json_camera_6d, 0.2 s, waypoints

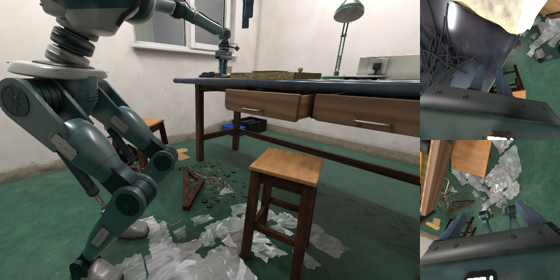R 106 -348 567, -1 95 31, -10 30 -95, 110. L 80 -420 1223, -2 95 32, -65 23 -73, 26. Camera 768, 1 -95 -31
{"right": {"position": [0.106, -0.348, 0.567], "rotation": [0.995, 0.037, -0.090, -0.097, 0.303, -0.948], "gripper": 0.110}, "left": {"position": [0.080, -0.420, 1.223], "rotation": [0.761, 0.222, -0.609, -0.648, 0.225, -0.728], "gripper": 0.026}}

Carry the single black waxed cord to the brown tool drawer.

{"right": {"position": [0.106, -0.349, 0.567], "rotation": [0.995, 0.038, -0.090, -0.097, 0.303, -0.948], "gripper": 0.110}, "left": {"position": [0.082, -0.416, 1.226], "rotation": [0.763, 0.219, -0.609, -0.646, 0.231, -0.727], "gripper": 0.026}}
